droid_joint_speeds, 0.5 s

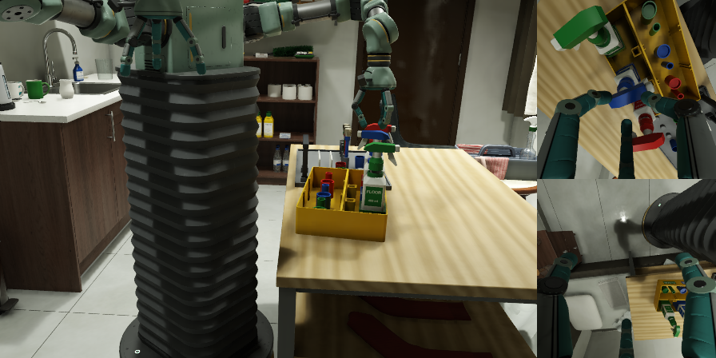R joints 111 71 -81 125 -121 140 95, 339 -344 438, 0 0 -100, 0 100 0, 142, tips 0 -82 147, 71 41 147, -71 41 147. L joints 106 43 -117 103 -106 79 -114, 515 228 267, 7 -6 -100, -85 -53 -3, 47, tips 0 32 146, 28 -16 147, -27 -15 146. Torso joints 491. Base. Camera 1130 -933 525, -62 72 -31, 75 66 1

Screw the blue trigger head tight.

[0.00, 0.00, 0.00, 0.00, 0.00, 0.00, 0.00, 0.00, 0.000, 0.000, 0.000, 0.000, 0.000, 0.000, 0.000, 0.000, 0.000, -0.11, -0.11, 0.16, -0.05, -0.19, 0.29, 1.99, 0.67, 0.000, 0.000, 0.000, 0.000, 0.000, 0.000, 0.000, 0.000, 0.000, 0.000, 0.000, 0.000, 0.000]
